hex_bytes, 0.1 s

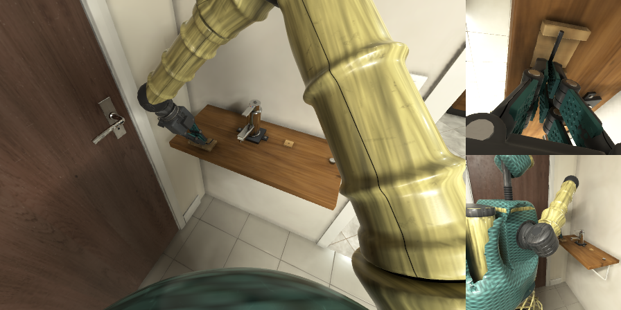R -126 544 590, 46 87 16, 41 -37 83, 3. Base. Head -4 47. Camera 586, 0 73 68, 100 0 0

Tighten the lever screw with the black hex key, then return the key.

79687872B7E37D07A3FFF800800800800800
